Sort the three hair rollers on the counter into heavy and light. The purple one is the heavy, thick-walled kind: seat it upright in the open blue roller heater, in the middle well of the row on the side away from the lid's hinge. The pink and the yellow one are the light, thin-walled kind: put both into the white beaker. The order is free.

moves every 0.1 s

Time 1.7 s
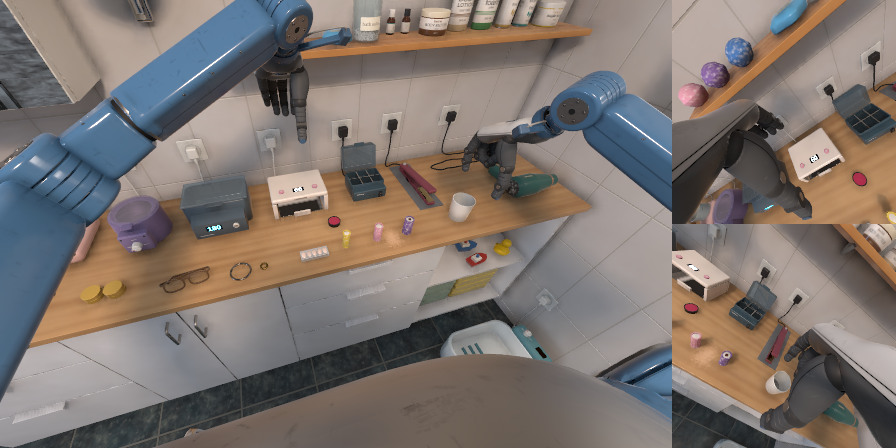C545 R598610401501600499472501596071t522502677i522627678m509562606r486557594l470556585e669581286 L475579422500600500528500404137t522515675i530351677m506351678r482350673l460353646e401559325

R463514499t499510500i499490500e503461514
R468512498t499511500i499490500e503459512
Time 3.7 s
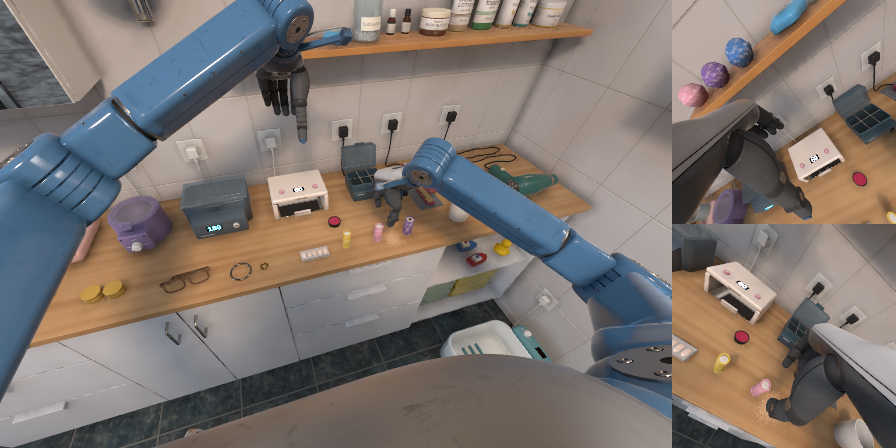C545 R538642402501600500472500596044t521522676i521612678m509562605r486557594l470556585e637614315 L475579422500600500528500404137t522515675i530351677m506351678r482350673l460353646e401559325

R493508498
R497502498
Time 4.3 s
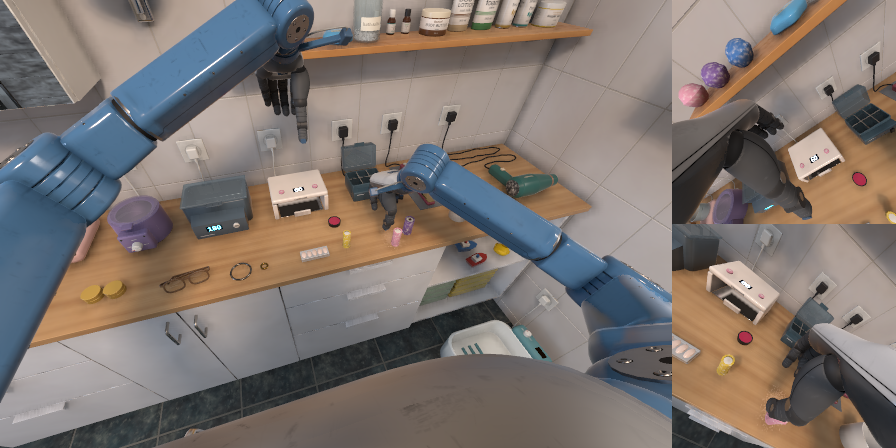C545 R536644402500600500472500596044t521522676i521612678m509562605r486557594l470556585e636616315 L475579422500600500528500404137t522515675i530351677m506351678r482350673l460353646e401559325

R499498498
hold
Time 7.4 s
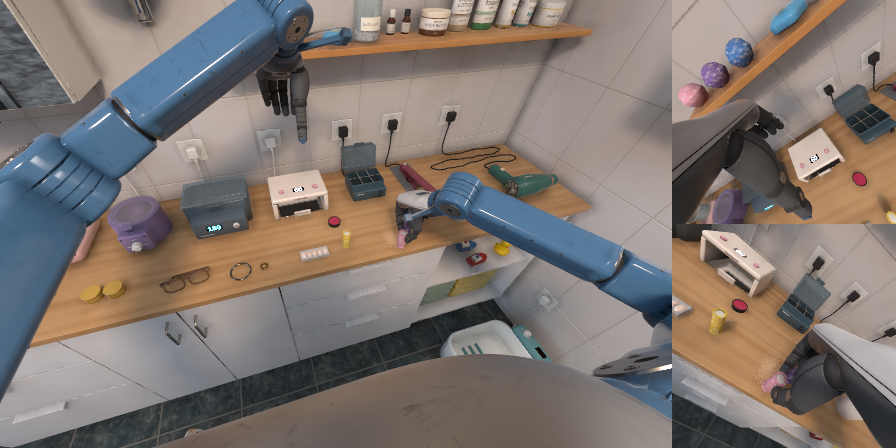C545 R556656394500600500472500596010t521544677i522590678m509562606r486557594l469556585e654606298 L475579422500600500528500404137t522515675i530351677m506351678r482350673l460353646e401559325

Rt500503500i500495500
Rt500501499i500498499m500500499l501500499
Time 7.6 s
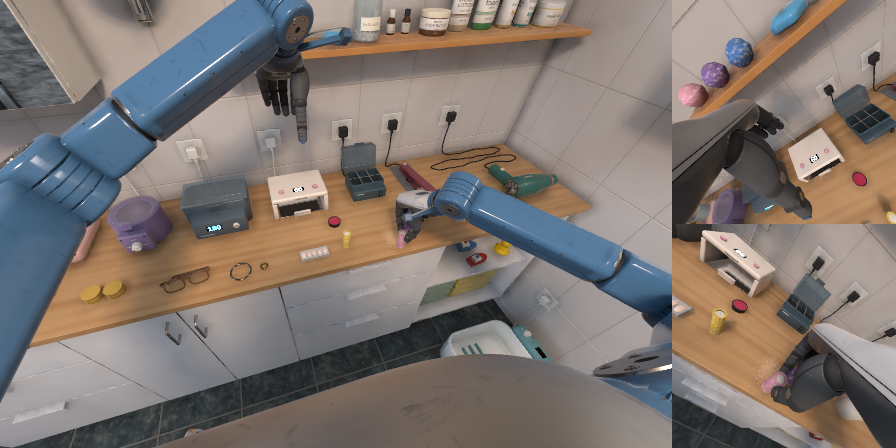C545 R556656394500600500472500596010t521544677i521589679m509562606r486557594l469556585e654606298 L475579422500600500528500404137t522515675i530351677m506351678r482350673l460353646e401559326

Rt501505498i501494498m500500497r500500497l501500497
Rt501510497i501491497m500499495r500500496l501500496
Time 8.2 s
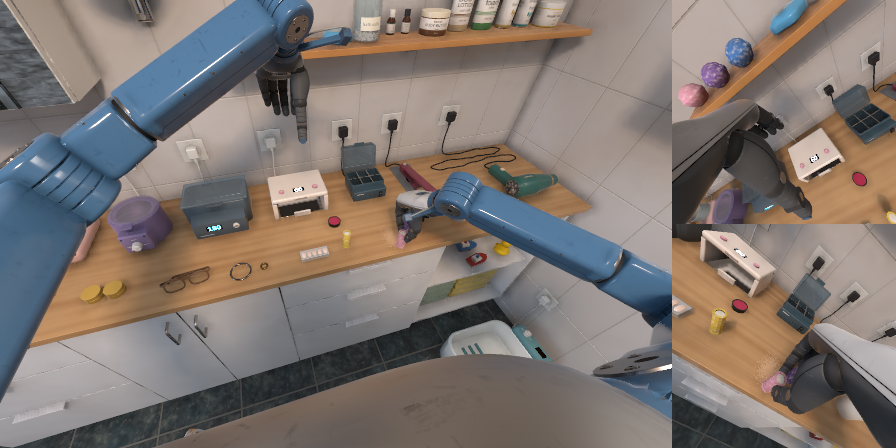C545 R556656394500600500472500596008t521545676i522588678m509562598r486557587l470557579e654606298 L475579422500600500528500404137t522515675i530351677m506351678r482350673l460353646e401559325

Rt501513497m500500496r500501496l500501497
Rm500500496r500501496l500501497
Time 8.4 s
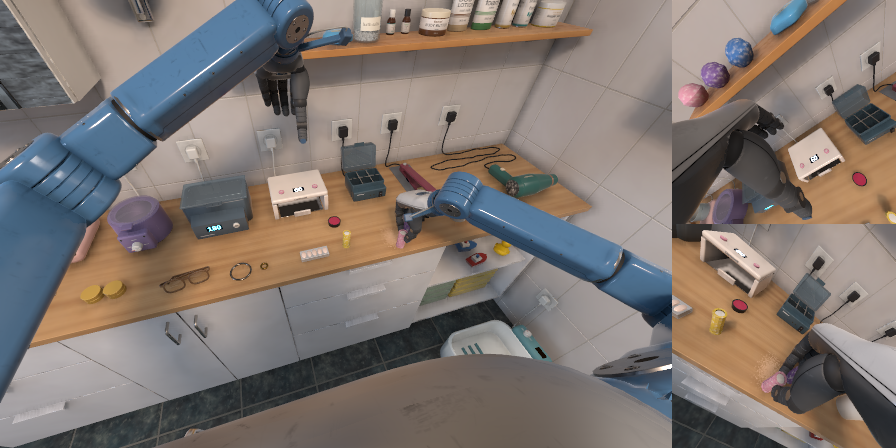C545 R556656394500600500472500596008t521546676i522588678m509562595r486558585l470557577e654606298 L475579422500600500528500404137t522515675i530351677m506351678r482350673l460353646e401559325

R499496499t501512497m500500496r500501496l500501497
R499489499i501488497m500500496r500501497l500501497
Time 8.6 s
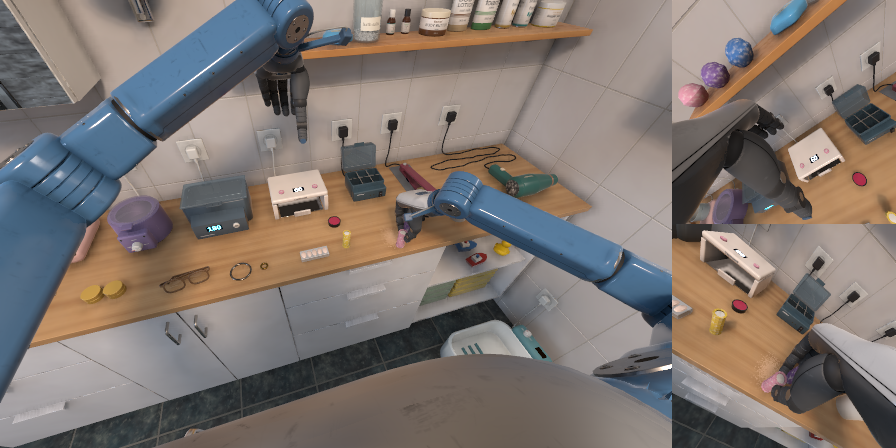C545 R556656394500600500472500596008t521546676i522588678m509562593r486558582l469558575e654606298 L475579422500600500528500404137t522515675i530351677m506351678r482350673l460353646e401559325

R500478499
R500465499m500501497r499502498l500501498
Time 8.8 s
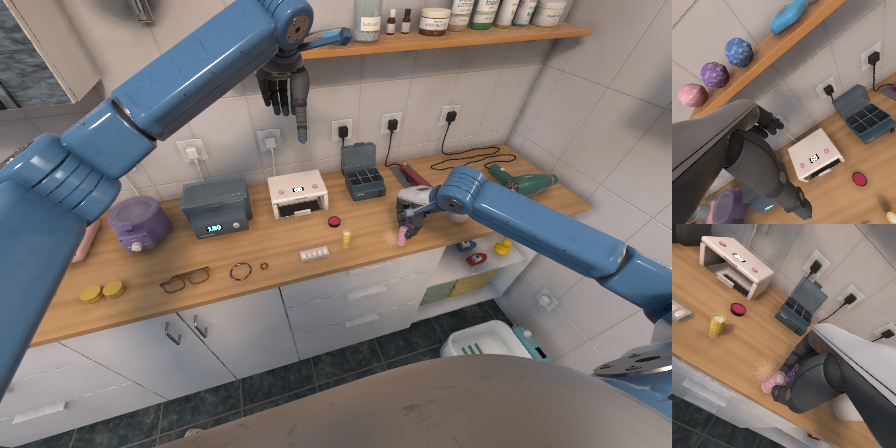C545 R556651394500600501472499596008t521546676i522588678m510562591r486559581l469559573e654605299 L475579422500600500528500404137t522515675i530351677m506351678r482350673l460353646e401559325

R503454501
R509450505
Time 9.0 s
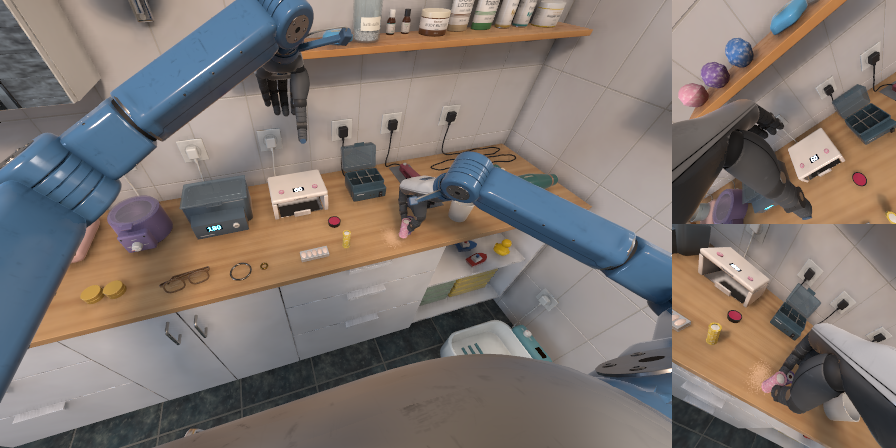C545 R557642395500600501472499596008t521546676i522588678m510563589r486560580l469559572e655601301 L475579422500600500528500404137t522515675i530351677m506351678r482350673l460353646e401559325

R518452511r500502499
R529462517
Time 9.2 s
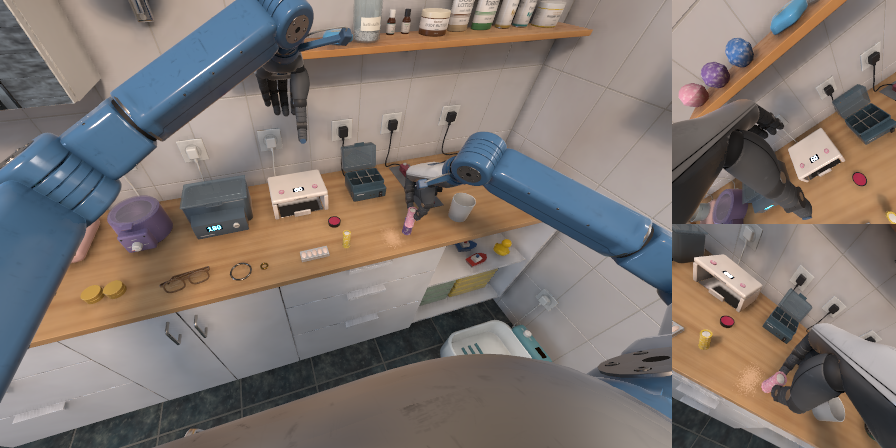C545 R561632397500600501472499596008t521546676i522588678m510563589r486561580l469559572e657596302 L475579422500600500528500404137t522515675i530351677m506351678r482350673l460353646e401559326

R539474522499499500500
R545486525
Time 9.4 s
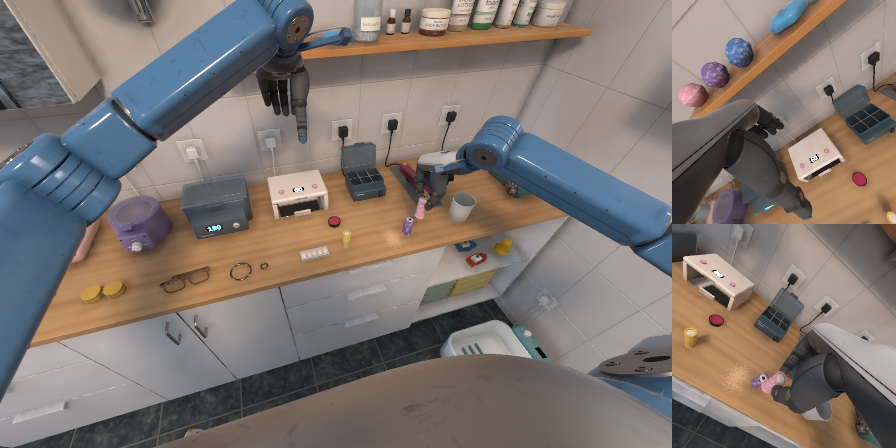C545 R569628402501600500471500596008t521546676i522588678m510563589r486561579l469559572e660590301 L475579422500600500528500404137t522515675i530351677m506351678r482350673l460353646e401559325

R546493526
R546497526500501500500
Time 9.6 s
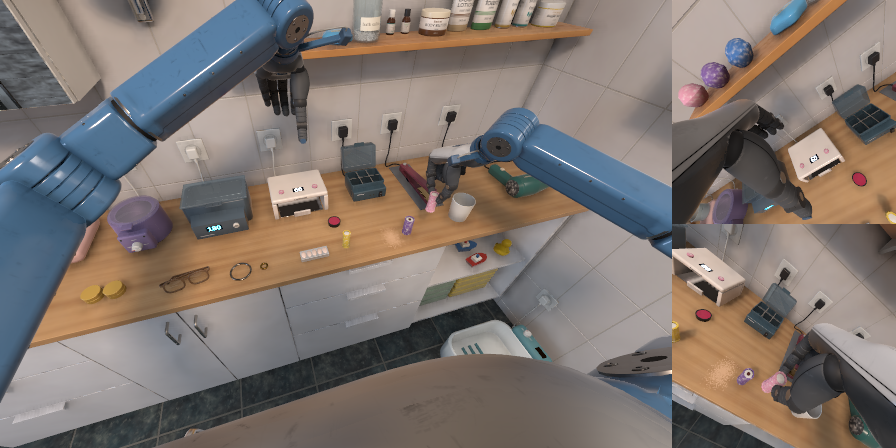C545 R578628408500600499471501596008t521546676i522588678m510563589r486561579l469559572e662585299 L475579422500600500528500404137t522515675i530351677m506351678r482350673l460353646e401559325

R546498527
R546499527
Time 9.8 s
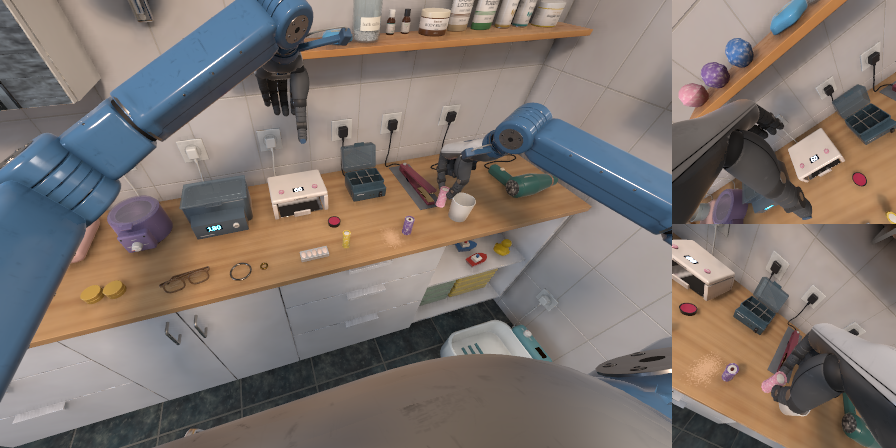C545 R588627414500600499472501596008t521546676i522588678m510563589r486561579l469559572e664582298 L475579422500600500528500404137t522515675i530351677m506351678r482350673l460353646e401559325

R547499526
R547501525
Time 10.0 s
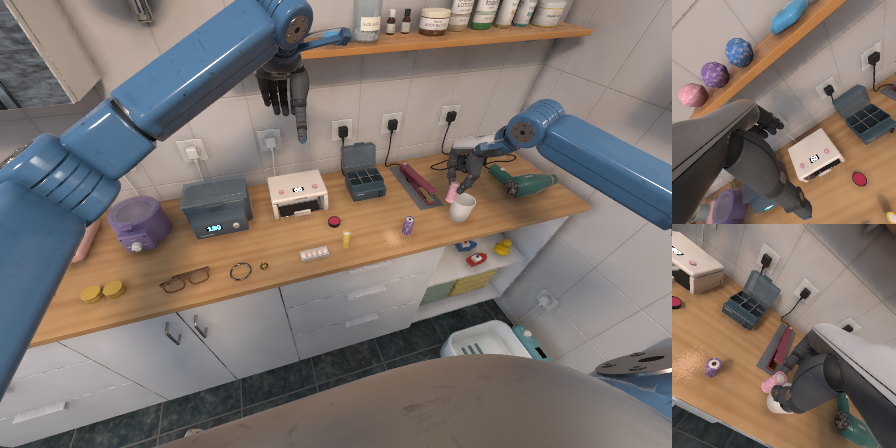C545 R598627420500600499472501596008t521546676i522588678m510563589r486561579l469559572e664580297 L475579422500600500528500404137t522515675i530351677m506351678r482350673l460353646e401559325

R545503525
R541506523
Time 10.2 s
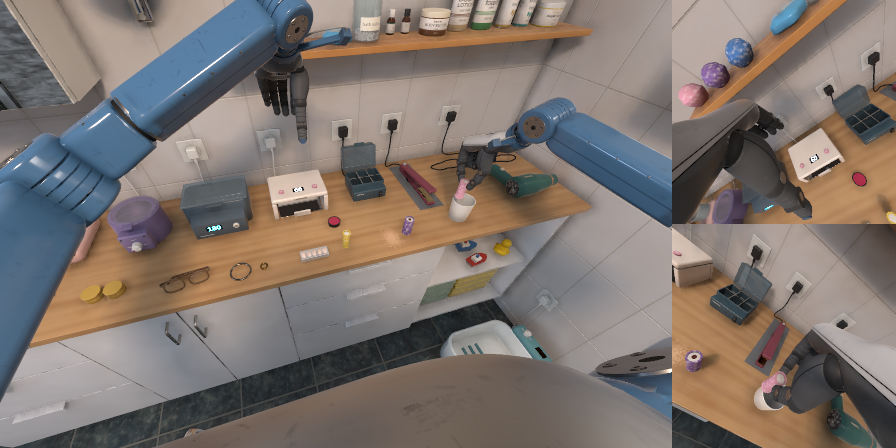C545 R607628425500600499472501596008t521546676i522588678m510563589r486561579l469559572e664580297 L475579422500600500528500404137t522515675i530351677m506351678r482350673l460353646e401559325

R534509519
R523512512
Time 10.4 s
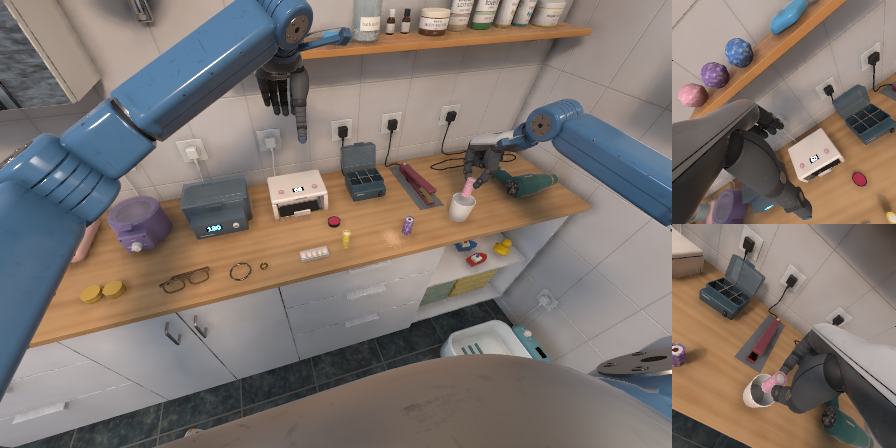C545 R614631429500600499472501596008t521546676i522588678m510563589r486561579l469559572e664581298 L475579422500600500528500404137t522515675i530351677m506351678r482350673l460353646e400559325

R512511506501500499500
R504505501
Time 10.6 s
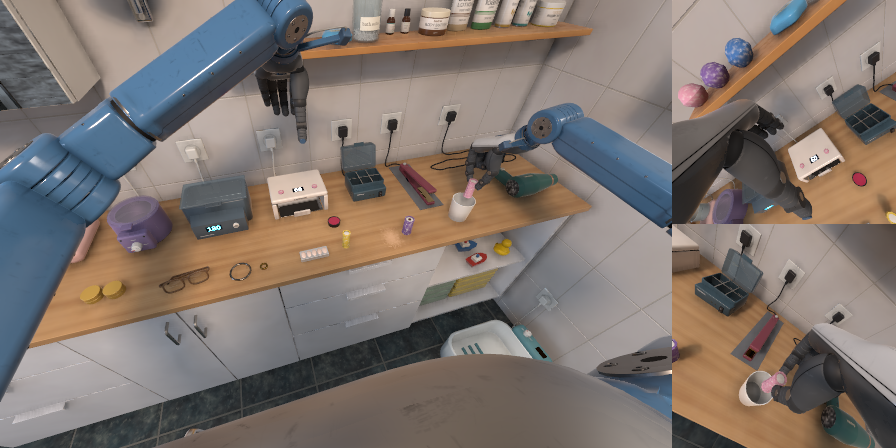C545 R616633430500600499472501596008t521546676i522588678m510563589r486561579l469559572e663583298 L475579422500600500528500404137t522515675i530351677m506351678r482350673l460353646e400559325

R501500499
hold
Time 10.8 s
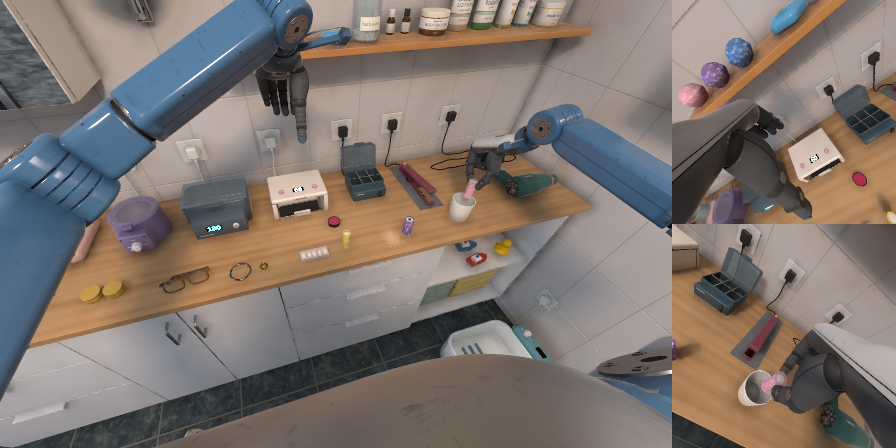C545 R616633430500600500472500596008t521546676i522588678m510563589r486561579l469559572e663583298 L475579422500600500528500404137t522515675i530351677m506351678r482350673l460353646e400559325

hold
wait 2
R499498497
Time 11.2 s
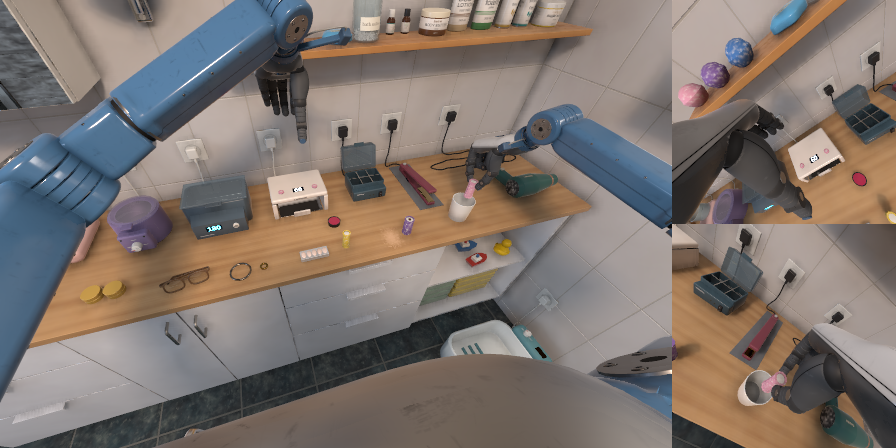C545 R616633430500600500472500596008t521546676i522588678m510563589r486561579l469559572e663583298 L475579422500600500528500404137t522515675i530351677m506351678r482350673l460353646e400559325

hold
hold
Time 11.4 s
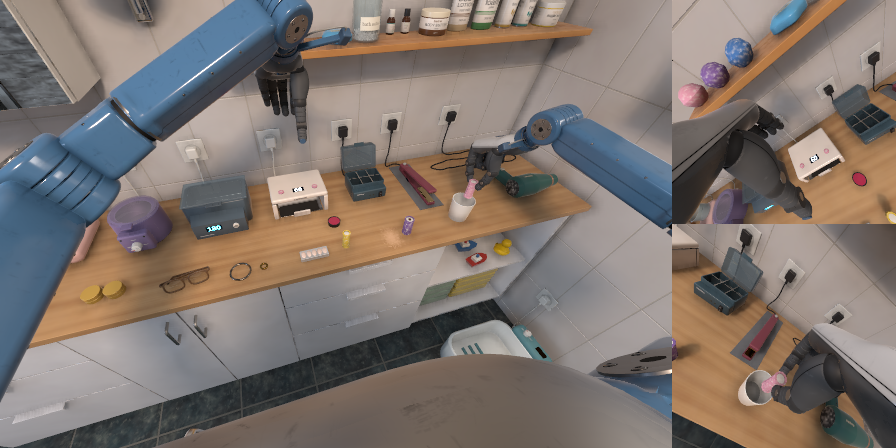C545 R616633430500600500472500596008t521546676i522588678m510563589r486561579l469559572e663583298 L475579422500600500528500404137t522515675i530351677m506351678r482350673l460353646e400559325

hold
R501504498
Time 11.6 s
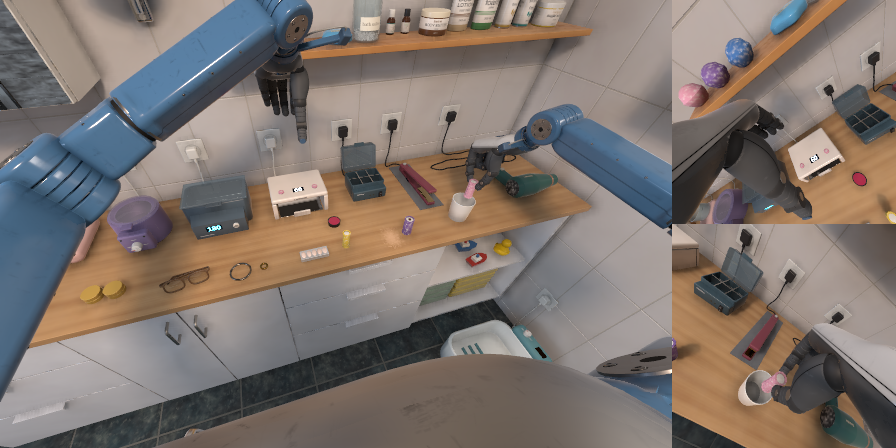C545 R616633430500600500472500596008t521546676i522588678m510563589r486561579l469559572e663583298 L475579422500600500528500404137t522515675i530351677m506351678r482350673l460353646e401559325

R502511499
R502517498
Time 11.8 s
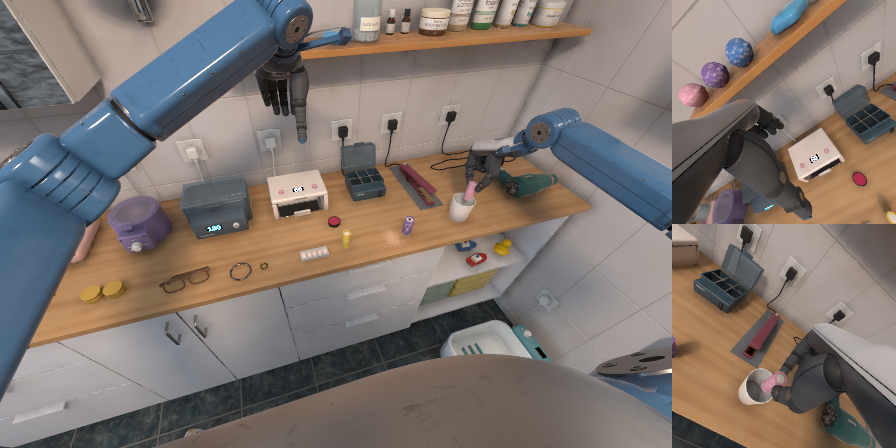C545 R616636430501600500472500596008t521546676i522588678m510563589r486561579l469559572e663583298 L475579422500600500528500404137t522515675i530351677m506351678r482350673l460353646e401559325

R501519498
R500519498
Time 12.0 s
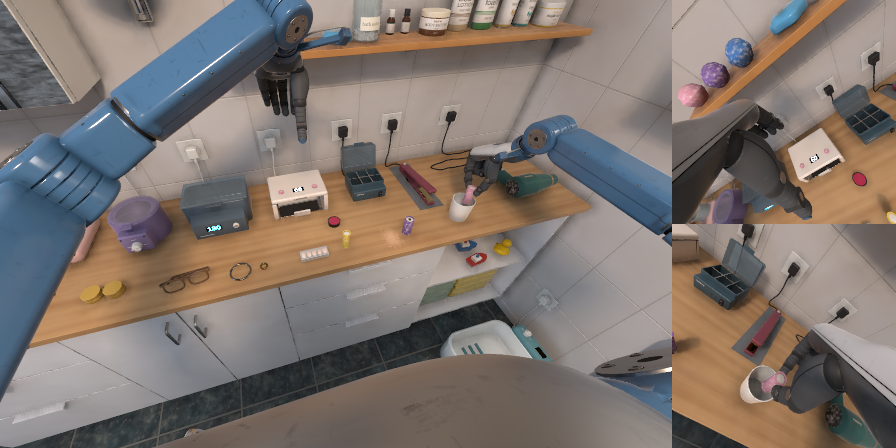C545 R617641430500600500472501596008t521546676i522588678m510563589r486561579l469559572e663585298 L475579422500600500528500404137t522515675i530351677m506351678r482350673l460353646e400559325

R499517498
R499513498
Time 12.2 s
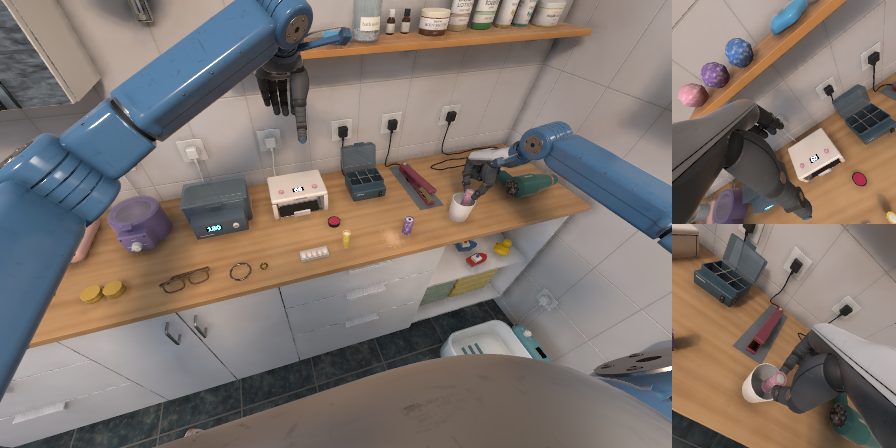C545 R616644430500600500472501596008t521546676i522588678m510563589r486561579l469559572e662586297 L475579422500600500528500404137t522515675i530351677m506351678r482350673l460353646e400559325

R500509498
R500504498
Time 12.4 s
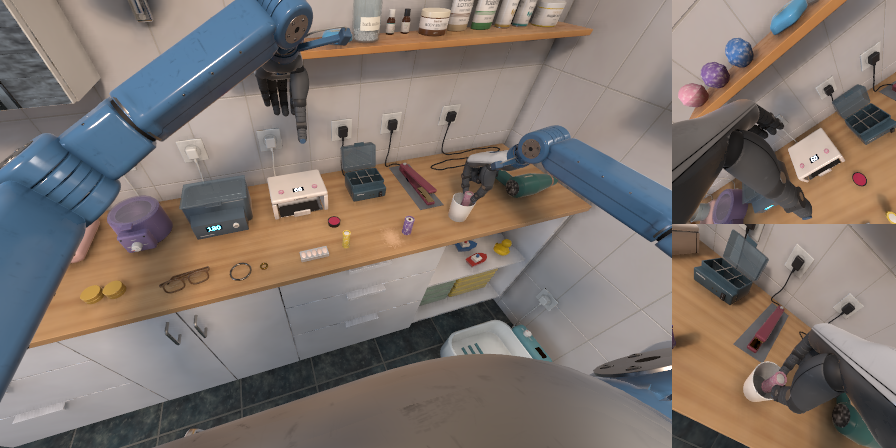C545 R617646430500600500472501596008t521546676i522588678m510563589r486561579l469559572e662587297 L475579422500600500528500404137t522515675i530351677m506351678r482350673l460353646e400559325

hold
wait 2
Rt501506498i501494498
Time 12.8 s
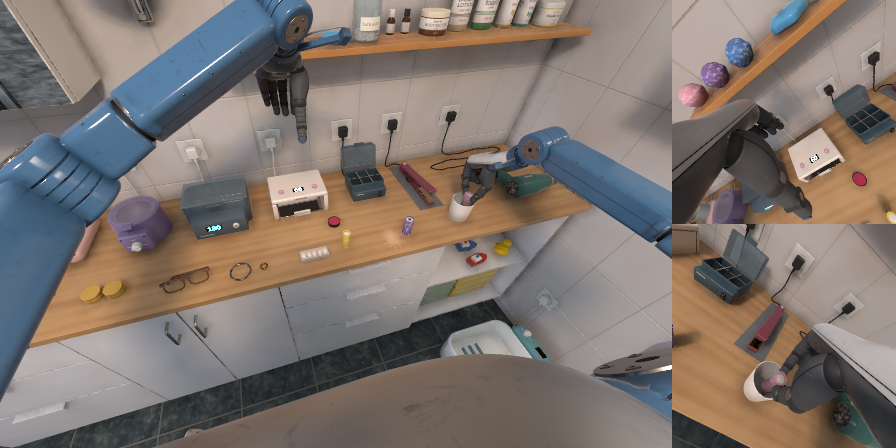C545 R617647430500600500472500596008t521546676i522588678m510563589r486561579l469559572e662587297 L475579422500600500528500404137t522515675i530351677m506351678r482350673l460353646e400559325

R500499499t501500500i500499500
Rt500499500i500501500
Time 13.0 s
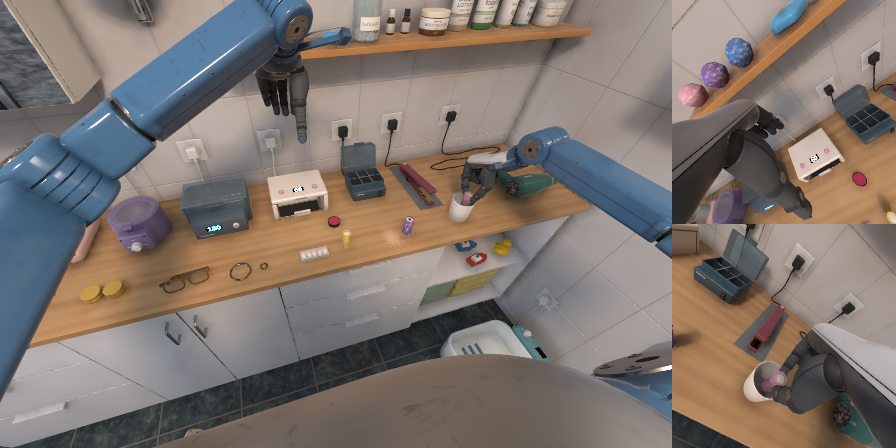C545 R617647430500600500472500596009t522545676i522589678m510563589r486561579l469559572e662587297 L475579422500600500528500404137t522515675i530351677m506351678r482350673l460353646e401559325

R500500498
R499501498t500499500i500501500
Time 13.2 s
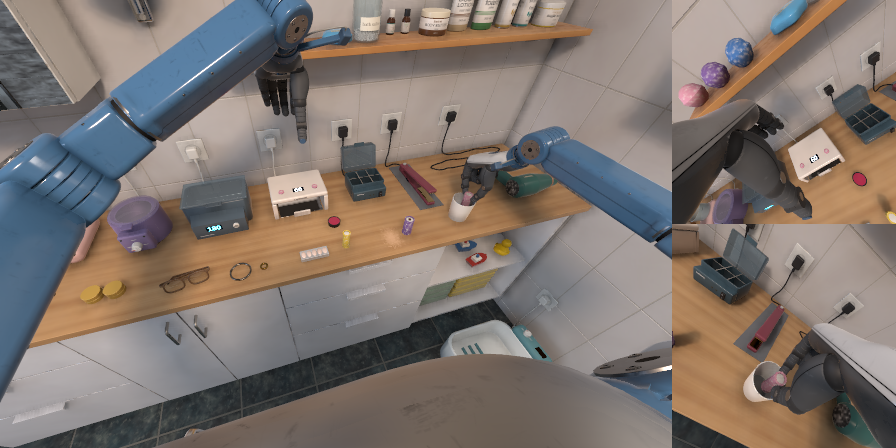C545 R617647430500600500472500596010t522545677i522590678m510563589r486561579l469559572e662588297 L475579422500600500528500404137t522515675i530351677m506351678r482350673l460353646e401559325

R499500498i500501500
R500492498t500494500i500505500m500500501r500500501l500500501
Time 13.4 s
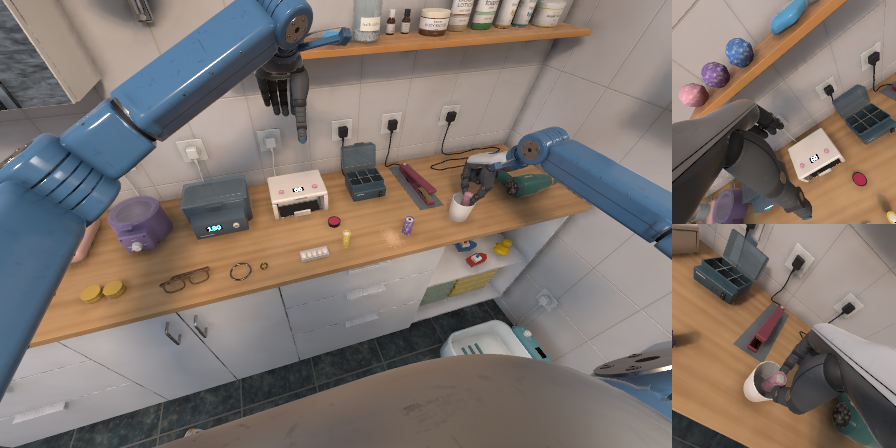C545 R617647430501600500472500596011t521545676i522590678m510563589r486561579l469559572e662588297 L475579422500600500528500404137t522515675i530351677m506351678r482350673l460353646e401559325

R498482498t500489500i500510499m500500503r500500504l500499502
R490471495t500487500i500511499m499498510r500497508l501497507
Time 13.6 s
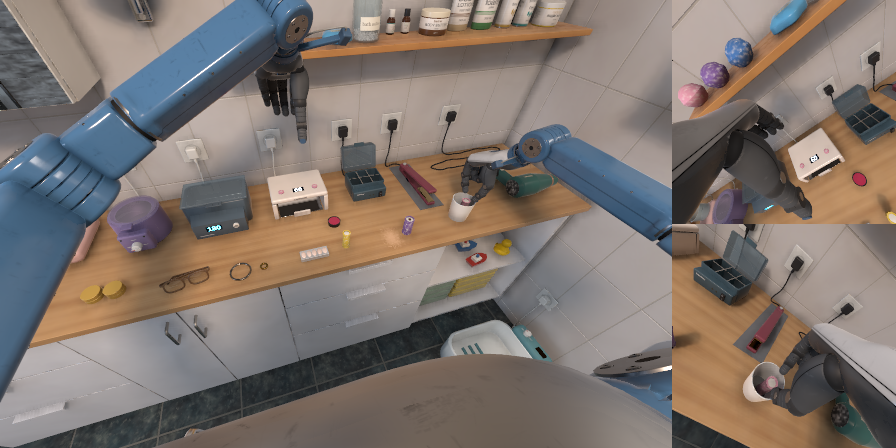C545 R616644430500600500472500596018t521539676i522595678m510563590r486561581l468559573e662586297 L475579422500600500528500404137t522515675i530351677m506351678r482350673l460353646e400559325

R479468490t500490500i500509500m499499508r500498505l501498505
R466475485m500500509r500497508l501498507
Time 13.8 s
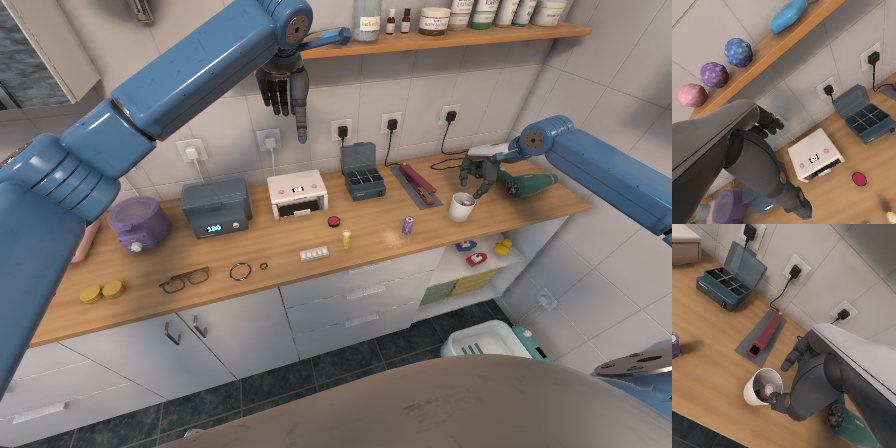C545 R612638429500600500472500596029t521531676i522602678m509562598r486559586l469557578e663584297 L475579422500600500528500404137t522515675i530351677m506351678r482350673l460353646e400559325

R456487482m500500507r500498507l501499506
R451496480m500499505r500498505l501499505
